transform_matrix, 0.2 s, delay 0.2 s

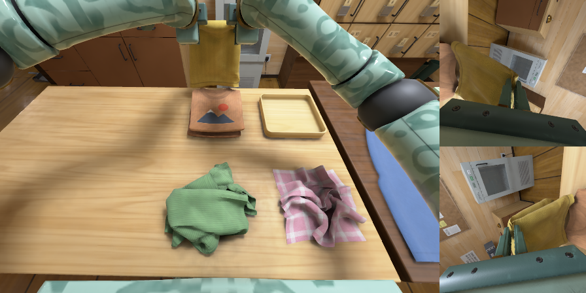R 742 -52 235, 86 12 -49, -50 0 -87, 8. L 741 69 236, 87 -4 -50, 50 1 87, 7. Base. Head 0 55. Camera 207 0 411, 57 0 -82, 0 -100 0
right matrix: 0.105 -0.497 0.862 0.742 -0.993 -0.003 0.119 -0.052 -0.056 -0.868 -0.494 0.235; gripper: 0.008
left matrix: 0.028 0.500 0.865 0.741 0.999 0.014 -0.041 0.069 -0.032 0.866 -0.499 0.236; gripper: 0.007
base: 0.000 0.000 0.000
head: -0.002 0.962

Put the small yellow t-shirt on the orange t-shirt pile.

right matrix: 0.107 -0.495 0.862 0.723 -0.993 -0.006 0.119 -0.056 -0.054 -0.869 -0.493 0.214; gripper: 0.005
left matrix: 0.028 0.499 0.866 0.723 0.999 0.014 -0.040 0.066 -0.032 0.866 -0.498 0.215; gripper: 0.006
